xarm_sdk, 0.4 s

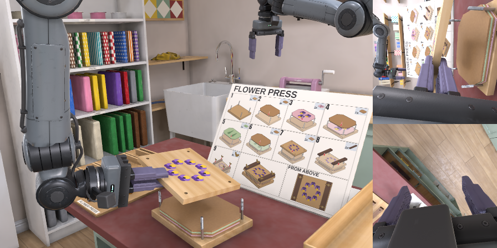R 662 -126 1199, 16 -3 -99, -2 -100 3, 94. L 153 382 992, 15 -98 -13, 14 15 -98, 11. Base. Camera -509 491 1286, 94 -24 -26, -26 -96 -4
right.set_servo_cartesian([662.1, -125.9, 1199.5, 178.3, -9.3, -0.9])
right.set_gripper_position(850)
left.set_servo_cartesian([153.3, 381.8, 992.3, -97.3, 9.1, -172.7])
left.set_gripper_position(103)
base.move(0.0, 0.0, 0.0)

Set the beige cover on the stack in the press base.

right.set_servo_cartesian([662.3, -125.9, 1199.6, 178.3, -9.3, -0.9])
left.set_servo_cartesian([135.0, 385.4, 947.7, -91.4, 0.6, -170.2])
left.set_gripper_position(0)
base.move(-0.1, -0.1, 0.0)
